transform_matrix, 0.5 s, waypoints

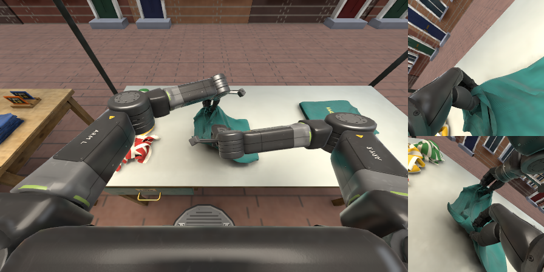R 394 -43 933, 10 9 -99, 99 -1 10, 2, tips 15 36 124, 19 55 124, 5 51 127, -13 47 122, -27 86 110. L 607 -43 932, -4 13 -99, -100 -1 4, 1, tips 16 -34 125, 22 -51 126, 2 -49 126, -13 -48 123, -28 -49 109. Base. Head 0 54. Camera 70 -1 1434, 58 0 -81, 0 -100 0
right matrix: -0.003 0.995 0.102 0.394 0.996 -0.006 0.089 -0.043 0.089 0.102 -0.991 0.933; gripper: 0.002; thumb: 0.015 0.036 0.124; index: 0.019 0.055 0.124; middle: 0.005 0.051 0.127; ring: -0.013 0.047 0.122; little: -0.027 0.086 0.110
left matrix: 0.002 -0.999 -0.037 0.607 -0.991 -0.007 0.134 -0.043 -0.134 0.036 -0.990 0.932; gripper: 0.001; thumb: 0.016 -0.034 0.125; index: 0.022 -0.051 0.126; middle: 0.002 -0.049 0.126; ring: -0.013 -0.048 0.123; little: -0.028 -0.049 0.109
base: 0.000 0.000 0.000
head: 0.001 0.942

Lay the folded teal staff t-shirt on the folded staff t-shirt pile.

right matrix: 0.003 0.987 0.162 0.434 0.798 -0.100 0.595 0.002 0.603 0.127 -0.788 1.103; gripper: 0.000; thumb: 0.019 0.066 0.110; index: 0.020 0.043 0.119; middle: 0.005 0.039 0.121; ring: -0.013 0.048 0.122
left matrix: -0.005 -0.995 0.100 0.664 -0.924 0.042 0.379 0.004 -0.381 -0.090 -0.920 1.103; gripper: 0.000; thumb: 0.019 -0.068 0.110; index: 0.019 -0.031 0.117; middle: 0.005 -0.039 0.121; ring: -0.013 -0.047 0.122; little: -0.027 -0.049 0.109
head: -0.001 0.941
